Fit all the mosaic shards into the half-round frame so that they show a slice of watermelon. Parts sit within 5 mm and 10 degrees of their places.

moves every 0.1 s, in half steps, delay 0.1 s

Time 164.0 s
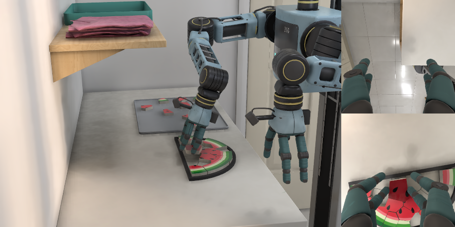C519 R512639581466594502504499600050t519467631i519533631m481528633r481473633e526565653 L562612485500600500488500599112t519566631i519434631m481434631r481566631e637568491

R500506502
hold
hold
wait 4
R501498504
hold
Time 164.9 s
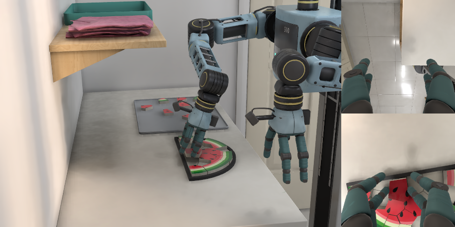C519 R511641581466594502504500600050t519467631i519533631m481528633r481473633e526566653 L562612485500600500488500599112t519566631i519434631m481434631r481566631e637568491

hold
hold
R501500504
R501502506
hold
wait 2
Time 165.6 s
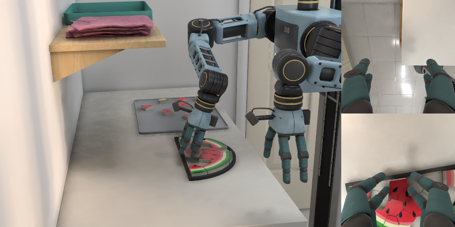C519 R511641581466594502504500600050t519467631i519533631m481528633r481473633e526566653 L562612485500600500488500599112t519566631i519434631m481434631r481566631e637568491

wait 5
R502500502
R502502500
R502504500
R502504502
R502504502
R500504502
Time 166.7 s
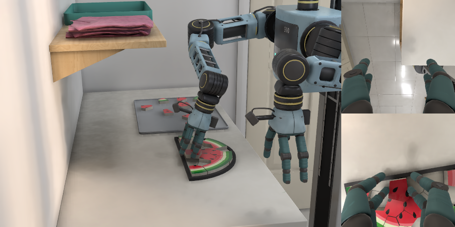C519 R511642581466594502504500600050t519467631i519533631m481528633r481473633e526566653 L562612485500600500488500599112t519566631i519434631m481434631r481566631e637568491

R500506502
R500506502
R502508502
R503508504
R501508504
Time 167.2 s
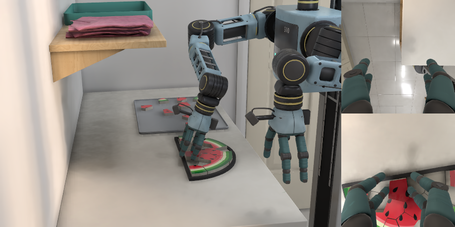C519 R511643581466594502504499600050t519467631i519533631m481528633r481473633e526567653 L562612485500600500488500599112t519566631i519434631m481434631r481566631e637568491

R501506504498498500500
R501504506
hold
hold
hold
